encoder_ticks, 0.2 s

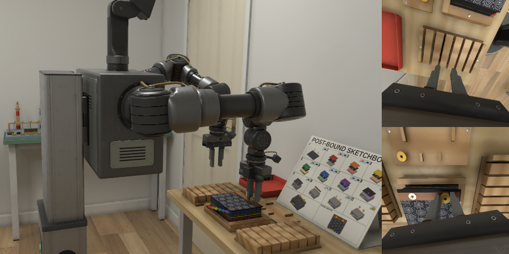R joints 94 6 -108 91 -72 4 163, 512 -58 78, 0 0 -100, 20 -98 0, 24. L joints 107 28 -119 107 -66 9 76, 510 217 128, 0 0 -100, -100 1 0, 26. Torso joints 738. Base. Camera -238 -1144 544, 41 89 -17, 91 -41 3
3119,2120,815,3078,1227,2094,3897,24,3265,2363,694,3260,1301,2148,2915,26,738,0,0,2048

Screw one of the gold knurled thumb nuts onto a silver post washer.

3124,2118,806,3079,1235,2098,3827,14,3265,2362,694,3260,1301,2148,2915,26,738,0,0,2048
